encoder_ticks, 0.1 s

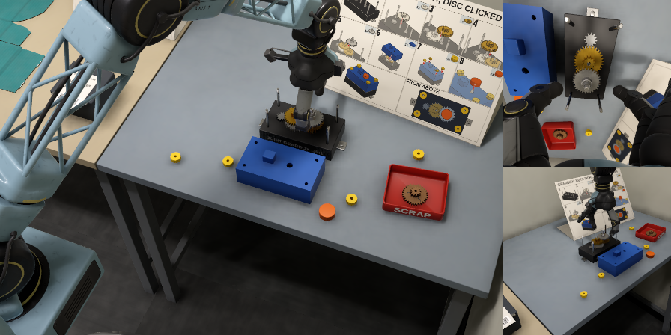R joints 33 42 9 91 -9 48 -23, 715 -333 112, 0 0 -100, 100 4 0, 83, tips 0 -52 174, 30 125 157, 0 54 176, -30 124 157. Torso joints 485. Base. Camera -259 -683 1291, 52 28 -80, 39 -92 -6
2426,2528,2153,3080,1950,2591,1786,83,0,-52,174,30,125,157,0,54,176,-30,124,157,485,0,0,2048

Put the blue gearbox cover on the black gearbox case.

2426,2527,2153,3080,1950,2591,1786,151,0,-90,177,30,125,157,0,86,180,-30,124,157,485,0,0,2048
